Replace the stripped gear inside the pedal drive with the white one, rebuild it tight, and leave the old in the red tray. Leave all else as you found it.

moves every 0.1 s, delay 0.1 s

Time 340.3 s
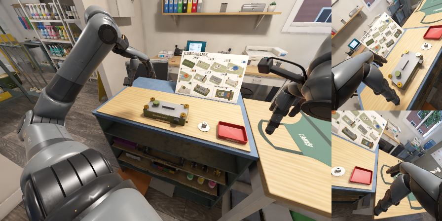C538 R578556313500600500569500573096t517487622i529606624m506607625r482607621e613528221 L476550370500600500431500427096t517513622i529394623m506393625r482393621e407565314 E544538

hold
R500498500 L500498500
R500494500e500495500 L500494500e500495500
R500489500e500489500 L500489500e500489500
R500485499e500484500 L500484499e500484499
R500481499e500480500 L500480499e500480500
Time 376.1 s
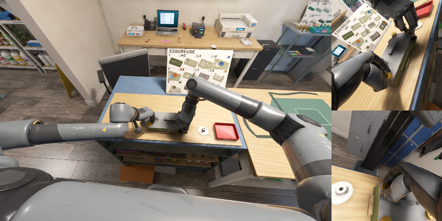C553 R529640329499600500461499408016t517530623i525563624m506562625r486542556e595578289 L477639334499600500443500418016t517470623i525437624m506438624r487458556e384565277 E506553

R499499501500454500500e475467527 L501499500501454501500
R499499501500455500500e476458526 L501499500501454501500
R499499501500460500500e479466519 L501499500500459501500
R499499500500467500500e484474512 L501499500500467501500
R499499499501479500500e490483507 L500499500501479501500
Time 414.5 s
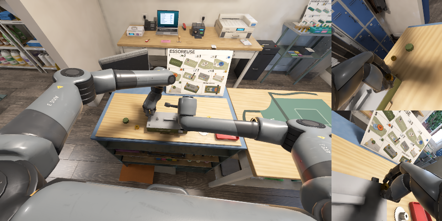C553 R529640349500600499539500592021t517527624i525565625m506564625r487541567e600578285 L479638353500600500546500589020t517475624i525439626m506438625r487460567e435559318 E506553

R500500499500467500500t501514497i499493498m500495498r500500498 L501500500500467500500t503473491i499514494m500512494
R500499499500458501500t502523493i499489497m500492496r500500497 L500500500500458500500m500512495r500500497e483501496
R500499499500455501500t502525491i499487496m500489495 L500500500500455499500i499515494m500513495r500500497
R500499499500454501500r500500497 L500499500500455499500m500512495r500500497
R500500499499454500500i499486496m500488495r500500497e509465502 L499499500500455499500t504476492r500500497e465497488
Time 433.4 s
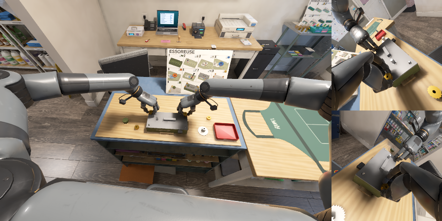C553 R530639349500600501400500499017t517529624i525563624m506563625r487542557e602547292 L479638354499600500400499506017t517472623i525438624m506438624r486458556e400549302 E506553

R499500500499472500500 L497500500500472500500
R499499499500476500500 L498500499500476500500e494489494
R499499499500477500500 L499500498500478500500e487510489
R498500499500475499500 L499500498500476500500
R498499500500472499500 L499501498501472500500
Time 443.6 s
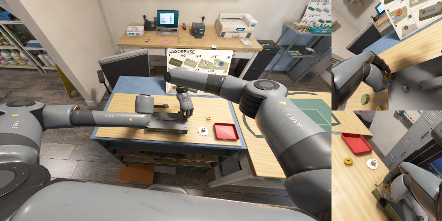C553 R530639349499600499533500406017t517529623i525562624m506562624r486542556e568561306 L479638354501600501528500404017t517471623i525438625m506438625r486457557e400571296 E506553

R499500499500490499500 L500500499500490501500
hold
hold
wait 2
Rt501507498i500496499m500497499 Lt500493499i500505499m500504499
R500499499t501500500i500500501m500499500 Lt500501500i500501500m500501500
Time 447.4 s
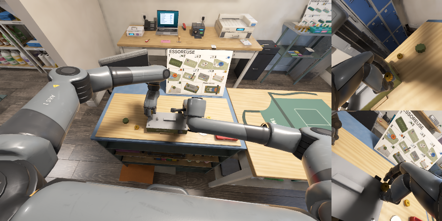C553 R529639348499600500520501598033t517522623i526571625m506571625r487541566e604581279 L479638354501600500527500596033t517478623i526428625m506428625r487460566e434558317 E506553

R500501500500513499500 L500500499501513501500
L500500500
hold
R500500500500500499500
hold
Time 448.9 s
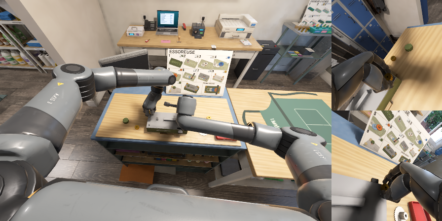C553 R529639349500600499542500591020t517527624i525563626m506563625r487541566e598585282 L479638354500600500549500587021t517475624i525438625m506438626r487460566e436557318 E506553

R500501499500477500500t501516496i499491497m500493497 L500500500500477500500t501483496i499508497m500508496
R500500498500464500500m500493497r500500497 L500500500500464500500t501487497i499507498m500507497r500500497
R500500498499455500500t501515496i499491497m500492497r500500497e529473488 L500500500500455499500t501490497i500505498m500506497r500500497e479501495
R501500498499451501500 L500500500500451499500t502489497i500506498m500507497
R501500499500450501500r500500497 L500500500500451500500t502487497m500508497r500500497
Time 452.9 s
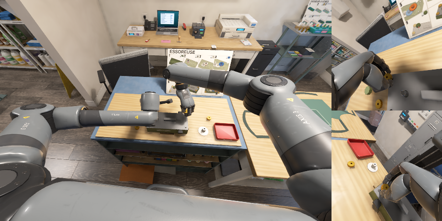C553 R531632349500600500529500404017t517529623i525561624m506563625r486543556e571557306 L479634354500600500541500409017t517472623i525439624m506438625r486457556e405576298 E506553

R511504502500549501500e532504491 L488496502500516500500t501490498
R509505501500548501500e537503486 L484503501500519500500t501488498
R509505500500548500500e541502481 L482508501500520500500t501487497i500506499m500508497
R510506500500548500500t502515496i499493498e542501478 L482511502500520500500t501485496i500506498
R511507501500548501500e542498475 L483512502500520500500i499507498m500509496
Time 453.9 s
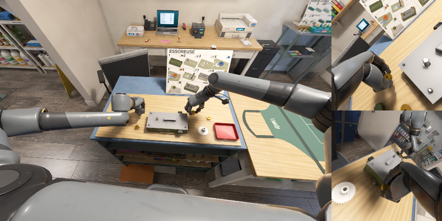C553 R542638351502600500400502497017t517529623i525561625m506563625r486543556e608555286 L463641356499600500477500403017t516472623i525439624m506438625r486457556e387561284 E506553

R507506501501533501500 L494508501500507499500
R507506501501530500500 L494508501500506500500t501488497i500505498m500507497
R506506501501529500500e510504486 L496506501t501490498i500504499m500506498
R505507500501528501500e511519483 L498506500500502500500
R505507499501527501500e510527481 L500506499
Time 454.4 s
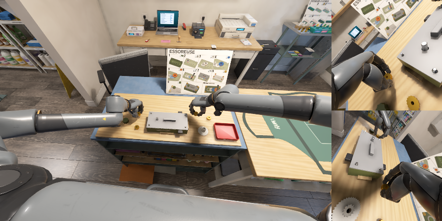C553 R546642351501600499418502558017t517529623i525561625m506563625r486543556e616550278 L459646357499600501463501407017t517472623i525439624m506438625r486457556e386561282 E506553

R507510500501531500500e507534481 L500507499500501500500t501490497
R508516501501536500500 L500508500
R505519501502528500500 L500509500
R502520500501513500500 L500508500
R500515500 L499505500
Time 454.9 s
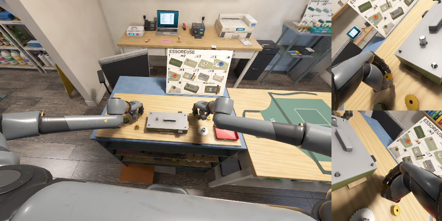C553 R549649351500600499462501593017t517529623i525561625m506563625r486543556e618568270 L459650357499600501462500408018t517472623i525439625m506437625r486457556e386563283 E506553

R501507500
L500500500
hold
hold
Le500506497
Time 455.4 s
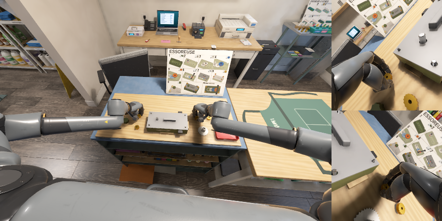C553 R549653351500600499465501594017t517529623i525561625m506563624r486543556e617571269 L459652357499600501462500408018t517472623i525439625m506437625r486457556e387564283 E506553

Le499515491
L501500500e499522487
Le500525485
L501500501501500500500e502527483
Le504529482
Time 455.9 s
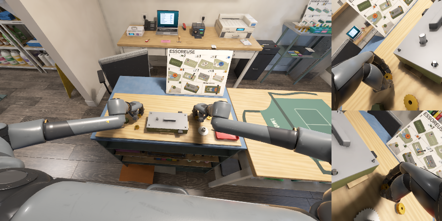C553 R549653351500600499465501593017t517529623i525561625m506563624r486543556e617571269 L459651357499600500462500408018t517472623i525439625m506437625r486457556e387572278 E506553

L500499500e506531481
L501499500e509532481
L501499501e513533481
Le517534480
L501499501501500500500e520534480
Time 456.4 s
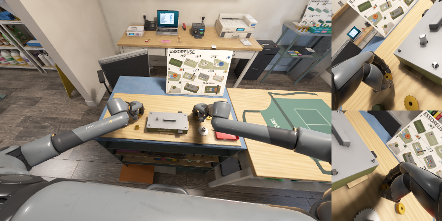C553 R549653351500600499464501593017t517529623i525561625m506563624r486543556e617571269 L459652357500600501462500408018t517472623i525439625m506437625r486457556e391590267 E506553

Le524534480
Le527532482
Le519520488
hold
hold
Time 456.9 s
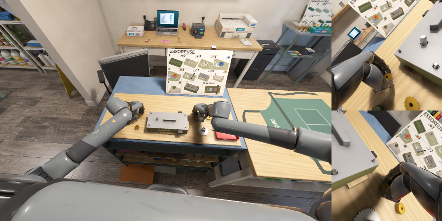C553 R549653351500600499464501593017t517529623i525561625m506563624r486543556e617571269 L459652357500600501462501408018t517472623i525439625m506437625r486457556e402606258 E506553

hold
Re499505498 L500499500
Re498516492
Re497526485
Re494531483
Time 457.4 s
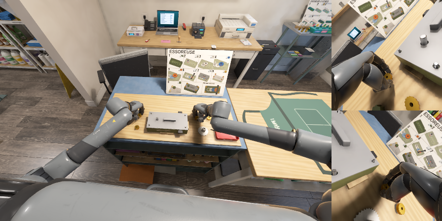C553 R549653351500600499464501593017t517529623i525561625m506563624r486543556e617574267 L459652357500600501462501408018t517472623i525439625m506437625r486457556e403606258 E506553

Re491532483
Re488533482
Re485533482
R500501499e482534482
Re478534482 L500500500
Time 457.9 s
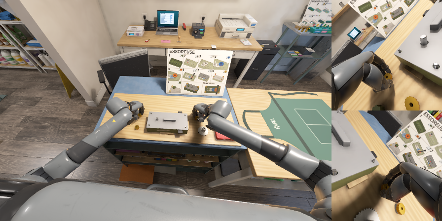C553 R549653351500600499464501593017t517529623i525561625m506563624r486543556e612591258 L459652357500600501462501408018t517472623i525439625m506437625r486457556e403606258 E506553

Re473533483
Re469532484
Re466530485 L500500500
R500501499e463528487
R501502499e472518491
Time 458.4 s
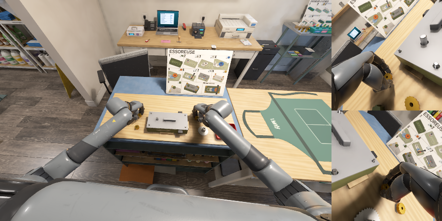C553 R549653351499600500465500594017t517529623i525561625m506563624r486543556e596609248 L459652357500600501462501408018t517472623i525439625m506437625r486457556e403606258 E506553

Re488507497
hold
hold
hold
R500500500
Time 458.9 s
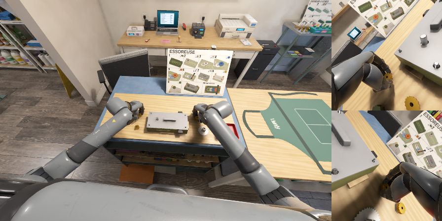C553 R549652351500600500465500594017t517529623i525561625m506563624r486543556e589614246 L459652357500600501462501408018t517472623i525439625m506437625r486457556e403606258 E506553

hold
hold
hold
R500500500
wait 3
Rt501515496i500494498 Lt500490498i500504499
R500501500t500507498i500497499m500496499 Lt500495499i500502499m500503499
R500502499t500499500i500501500m500500501 Lt500501500i500499500m500499500
Rm500501500
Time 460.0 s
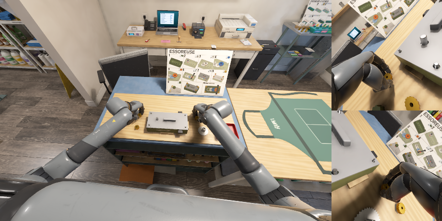C553 R549652351500600500465500594017t517529623i525562625m506563624r486543556e589614246 L459652357500600501462501408018t517473623i525439625m506437625r486457556e403606258 E506553

R500500500t500498500i500502500m500502500 L500499500t500502500i500498500m500498500
R500490500t500498500i500502500m500502499 L500495500t500502500i500498500m500498500
R499478499t500497500i500503500m500503500 L499490500t500503500i500497500m500497500
R492469498500502500500t500493500i501509500m500507500r500498504 L497486500t500506500i501491500m500492500r500502504
R483467496500505500500t500495500r500497506 L496485500t500504500r500501505
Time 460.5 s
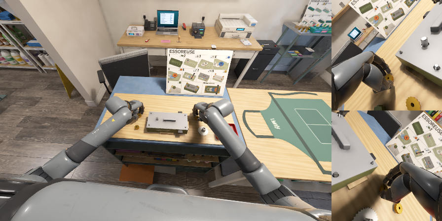C553 R548648351500600500465500594023t517525623i525565625m506566625r486543556e590613247 L459649357500600501462501408024t517475623i525436625m506434625r486457556e402605258 E506553

R469472493500509500500t500497500r500498507 L496485500t500502500m500495499r500501505
R457480490500512500500r500499506 L495486501r500501506
R450486488500514499500r500500505 L495487501499499500500
R448490488500515499500 L496486500r500501504
R450494489500514500500r500500502 L495486501
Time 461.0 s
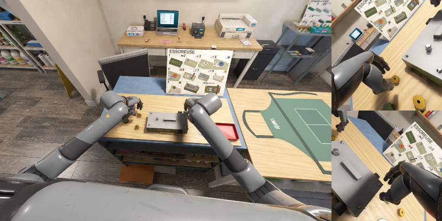C553 R530635347500600500482500598035t517521623i526573625m506572625r487540565e579617251 L457641357500600500462500407035t517479623i526428625m506428624r487459564e400603259 E506553

R454497489500512500500e478500515 L496487501
R461503491500510500500e489496517 L496486500
R471509493500508500500e495496515 L496486501
R484515496e500498506 L497488501499500500500
R496518499500501500500e503500498 L498490500
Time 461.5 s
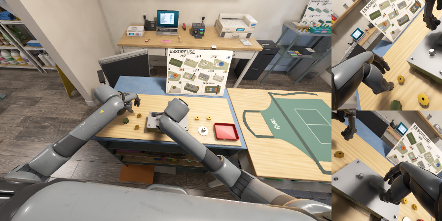C553 R507634341500600500505500600035t517521623i526573625m506572625r487540567e568617258 L454634357500600500463500407035t517479623i526428625m506427624r487460566e397600260 E506553

R500512500 L499494500
R500504499500500501500
hold
hold
Rt500502500i500497500m500497500 L500500500t500498500i500503500m500502500
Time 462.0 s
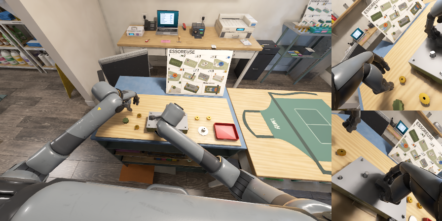C553 R506640341500600500506500600035t517521623i526573625m506572625r487540567e569617258 L454631358500600499463499407035t517479623i526428625m506427624r487460566e397600261 E506553

Rt500505500i500495500m500494500 Lt500496500i500505500m500504500
Ri500495500 Lt500496500m500504500
Rt500504500i499495500m500494500 Lt500496500i500505500m500504500
Rt500504500i499495500m500494500 Lt500497500m500504500
Ri499495500m500494500 Lt500497500
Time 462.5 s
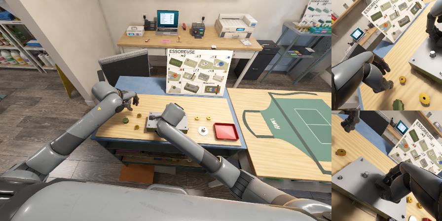C553 R506640341500600500506500600024t517526623i525567625m506565625r487540567e569617258 L454631358500600499463499407025t517475623i525433625m506432624r487460566e397599261 E506553

Rt500504500i499494500m500494500 Li500502500m500501500
Rt500504500i499494500m500494500 Lt501490498i500506499m500504499r500500499
Rt500504500i499494500m500499499 Lt500499500i500501500m500501500r500500501
Rt500502500i499494500m500500499 Lt501492498i500504499m500505499r500500499
Rt500505499i500497499m500495498 Lt500503501i500497500m500499501r500500501
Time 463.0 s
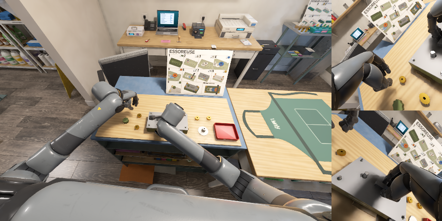C553 R506639341500600500506500600014t517530624i525560625m506560625r487540567e569617258 L454631357500600499463499407015t517468623i525438624m506436624r487460566e397599261 E506553

Rt501515495i499493496m500490496r500500498 Lt500503501
R500501499t502524491i499488494m500486494r500500497
R500499499t503525491i499487495
R500490499t503524491m500486494r500500497
R500480499i499487495r500500497
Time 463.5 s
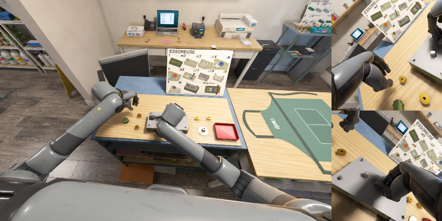C553 R506639341500600500506500600010t517532623i525559624m506559625r487540564e569617257 L454631357500600499463499407019t517471624i525435624m506435625r487460567e397599261 E506553

R500470500e499495513
R503465501r500500497e502492518 L501499499
R514470508e506492515 L509500497500505500500
R525480517 L520501494500511500500
R535493523m500487494r500501497 L533501491500518500500
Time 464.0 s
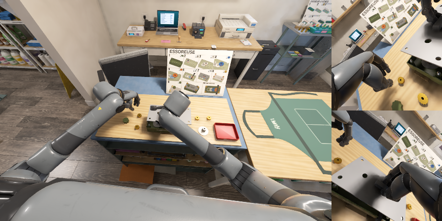C553 R510624343500600500506500600010t517532623i525558624m506558625r487541560e570614264 L457631357500600499457499409019t517471624i525435624m506435625r487460567e397599261 E506553

R541505525 L544501488500523500500
R543512526 L550501486500526500500
R544514527 L552502485500528500500
R544515527r500501499 L552502484500529499500
R544515527 L552502485500529499500
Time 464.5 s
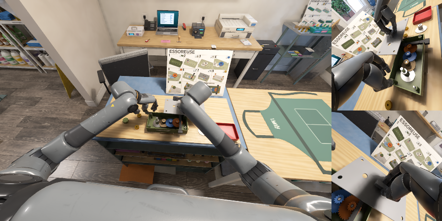C553 R533629358500600499506501600010t517532623i525558624m506558625r487541557e579612264 L482632350499600499421499439019t517471624i525435624m506435625r487460567e401599271 E506553

R543515527 L552502485500528500500
R542515527 L552502485500528500500
R540515525 L550502485500527499500
R538515523 L546501486500525499500
R532516520e509491506 L536501489500520499500
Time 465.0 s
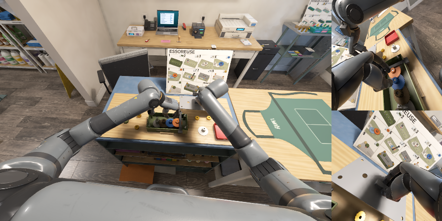C553 R556638372500600499506501600010t517532623i525558624m506558625r486542556e586608266 L510634341499600500401499488019t517471624i525435624m506435625r487460567e414598287 E506553

R527516516 L525501493500514500500
R519518511500500500500 L512500496500507500500
R511520507 L503499498
R504520503
R501517501
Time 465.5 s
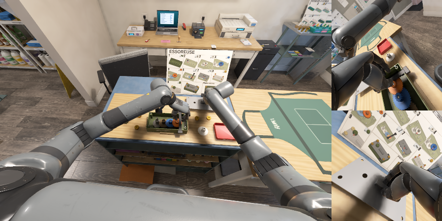C553 R567648379500600499506501600010t517532623i525558624m506558625r486542556e588605268 L519634339499600500400499506019t517471624i525435624m506435625r487460567e423597294 E506553

R500510499
R500503499
L500500500
hold
Rt502519494i499490497m500490496
R500500500t501507498i500497499m500497499 L501501499
Rt500499500i500501500m500501500 L502503497
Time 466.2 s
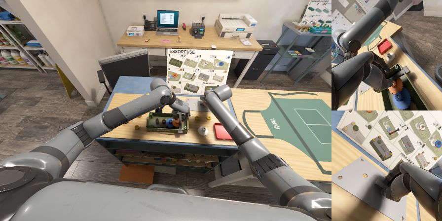C553 R567652380500600500506500600010t517531623i525558625m506558625r486542556e587606268 L519634339499600500400499506019t517471624i525435624m506435625r487460567e423597294 E506553

Rt500499500i500501500m500501500 L502505496
Rt500498500i500502500m500502500 L502506496
Rt500498500i500502500m500502500 L502507496
R500499500t500495500i501507500m500507500r500499502 L502509497
R499491500t500493500i501509500m500510500r500499505 L502509498
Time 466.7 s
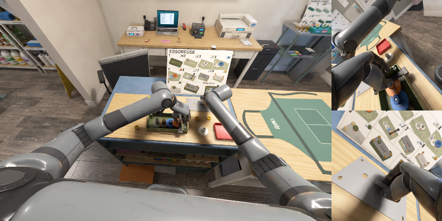C553 R567652380500600499506501600016t517528624i525561625m506561625r486542556e587606268 L521637337499600500400499506019t517471624i525435624m506435625r487460567e423598293 E506553

R499482500t500496500m500508499r500499505 L501509498
R499477500r500499505 L500508499
R499475499r500499505 L499508500
R499475499r500499505 L500508500
R499475500 L500507499
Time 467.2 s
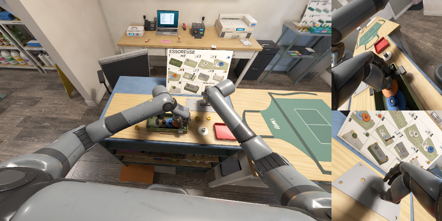C553 R567643380500600500506500600030t517523624i526570625m506570624r487541563e589604269 L521642337499600500400499506019t517471624i525435624m506435625r487460567e424600292 E506553

R499476500500499500500 L500505500
R499479500 L500504500
R500488500
L500501500
Li500500501
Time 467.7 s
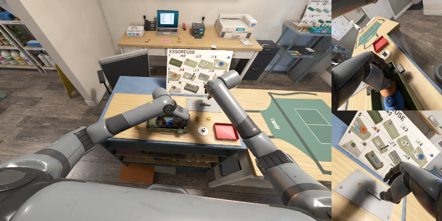C553 R567632380500600500505500600030t517523624i526570625m506570624r487540566e590602271 L521645337499600500400499506019t517471624i525435624m506435625r487460567e424600291 E506553

hold
Ri500501500m500501500 Lt500497500i500501500m500503500
L500500499t500495500i499506500m500505500
Lm500505500
L500500499t500495500i500505500m500505500
Lt500496500m500501500
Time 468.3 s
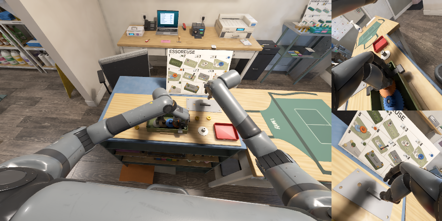C553 R567632380500600500505500600031t517523624i526571625m506571624r487540566e590602271 L521645336499600500400499506012t517467624i525439625m506439625r487460567e424600291 E506553

L500500500499500500500t500497499i500504499m500502499
Lt501490496i499507498m500505497r500500498
Lt502483493i499510496m500509495r500500497
Lt502481493i499511496m500509496
Lm500509496r500500497
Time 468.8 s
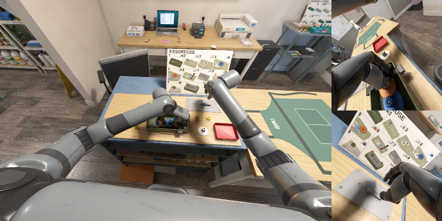C553 R567632380500600500505500600031t517523624i526571625m506571624r487540566e590602271 L521645336499600499400499506008t517466623i525441625m506441624r487459565e424600291 E506553

R498499499 L500498499r500500497
R493498494500499500500 L500490499
R485498488500498500500 L499481500r500500497
R476498481500497500500 L497472500
R468498474500495500500 L493468501500499500500
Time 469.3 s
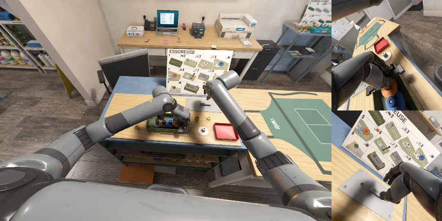C553 R563631377500600500504500600031t517523624i526571625m506571624r487540566e590603269 L521641336499600499400499506007t517465623i525441625m506441624r487459561e424599292 E506553

R462499470500494500500 L480473503500495500500r500499497
R460499468500494500500e497509487 L466481504500492500500e474498487
R458499467499494500500 L456490505500490500500
R458499467499494500500 L452497506500489500500
R460500469500494500500 L450502507500489500500r500499499
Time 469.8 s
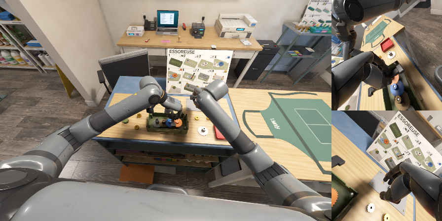C553 R543630361500600500493500600031t517523624i526571625m506571624r487540566e588609262 L507628338499600500400499494007t516465623i525441625m506441624r487458557e413597288 E506553

R462501470500494500500 L449504507499489500500
R465504472499495500500 L449504507499489500500i499511496m500505498r500499499
R469507475499495500500 L449505507500489500500
R475512480499496500500 L451505507500489501500
R481515485500497501500 L453505506500489501500
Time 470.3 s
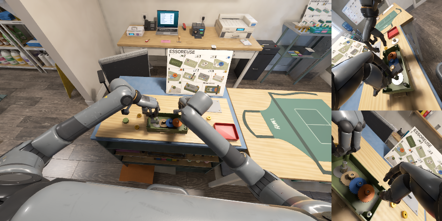C553 R523632344500600500483500598031t517523624i526571625m506571624r487540566e583613256 L479630342500600500404500473006t516465623i525441625m506443623r486457556e395592273 E506553

R490519492 L458504506500490500500
R497522497 L463504505500492500500
R500521499 L471505504500494501500e493497485
R500519500 L480506503500495501500
R500511500 L490504502
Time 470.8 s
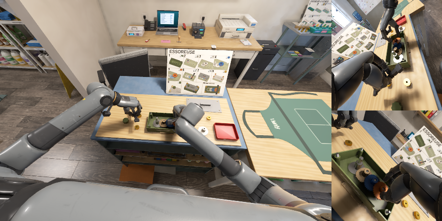C553 R517642340499600500480500598031t517523624i526571625m506571624r487540566e582616252 L457632345500600500410500457006t516464623i525441625m506443623r486457556e387588261 E506553

Lt504483494i499512496
hold
hold
hold
L498503508503503499500
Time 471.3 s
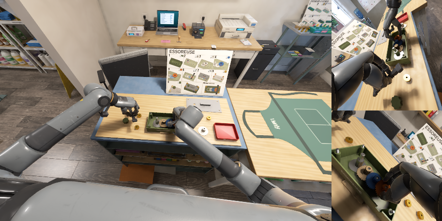C553 R517645340499600500480500598031t517523624i526571625m506571624r487540566e582616251 L454633345500600500411499455006t517464623i525441625m506443623r486457556e387588260 E506553

L495507518506506498500
L492511529510510497500
L489514538513513496500
L488516541513513495500
L489516539512513495500
